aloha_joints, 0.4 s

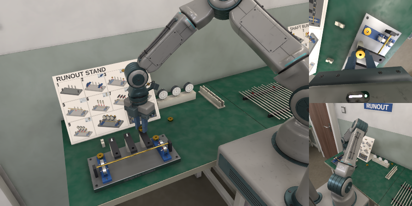R joints -15 51 46 101 -48 49 -37, 413 389 117, 1 1 -100, -86 -52 -1, 24. Torso joints 558. Base. Camera -246 560 668, 79 -28 -55, -37 -93 -6
[-0.263, 0.889, 0.809, 1.765, -0.834, 0.854, -0.648, 0.22, 0.558, 0.000, 0.000, 0.000]

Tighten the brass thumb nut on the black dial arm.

[-0.395, 0.803, 0.604, 1.771, -0.632, 0.756, 0.194, 0.00, 0.558, 0.000, 0.000, 0.000]
